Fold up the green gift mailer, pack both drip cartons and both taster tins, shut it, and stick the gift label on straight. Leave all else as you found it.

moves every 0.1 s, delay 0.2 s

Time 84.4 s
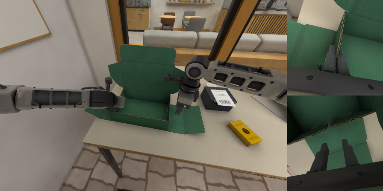C543 R542596328495600505536497593030e604540284 L471605350513574566598500481002e399545291 E505543

R517488499504518505500
R517490499504517505500
R518494498504517505500
R520497498504518506497
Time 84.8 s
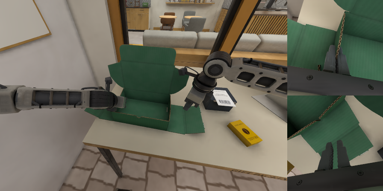C543 R549590327490599514560495580010e612538276 L471605350513574566598500481002e399545291 E505543

R520501498503518506500
R521504498503517505500
R522505498504517505500
R522505497504517505495
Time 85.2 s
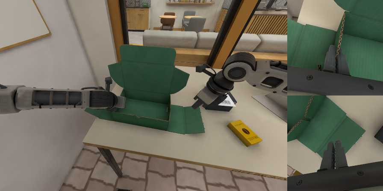C543 R557588325486596523579497561004e620538267 L471605350513574566598500481002e399545291 E505543

R522505498504518505500
R521506498504518505500
R519508498504517506500
R517510499504517506500
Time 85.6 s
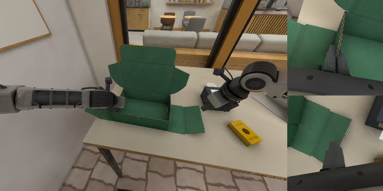C543 R567590324486594532592500539000e626539256 L471605349513574566598500481002e399545291 E505543

R513513500504517505500
R508517501504517505500
R503521501504518505500
R501524501504518505500
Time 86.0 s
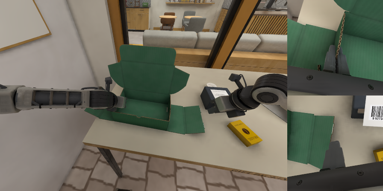C543 R574594323488590542599507514000e629539247 L471605350513574566598500480002e399545291 E505543

R500524502504517505500
R500522502504516505500
R500514502503510504500
hold
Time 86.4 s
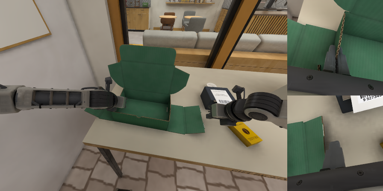C543 R575603323493587550598514489000e629543246 L471605349513574566598500480002e399545291 E505543

R500501501500501500500
hold
hold
R494503506500499502500e499498506
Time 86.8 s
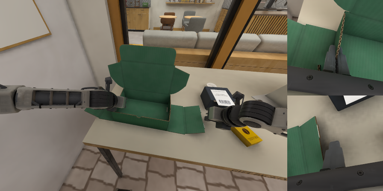C543 R575607323495585552596518480000e628545246 L471605350513574566598500480002e399545291 E505543

R487502510500499504500e497500511
R480490512501500505500
R475478511501500506500
R473478511502499509500
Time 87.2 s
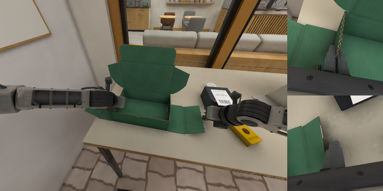C543 R572607325493585553596520481000e628544248 L471605349513574566598500480002e399544291 E505543

R473486512502499511500
R476493511501500509500
R478499511501500506500
R487510509
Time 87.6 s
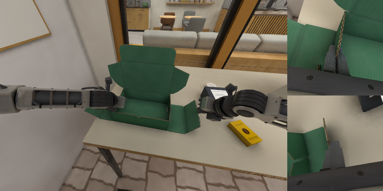C543 R562599329483582555593532481000e626545253 L471605350513574566598500481002e399545291 E505543

R495521507
R500526504
R500523502
R497504501
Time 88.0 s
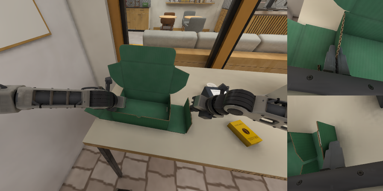C543 R557602333478580556591537482000e624548257 L471605350513574566598500481002e399545291 E505543

R493484501499500498510
R490473502499500496507
R488471503499499494515e494490517
R485473504498499493500e489489524
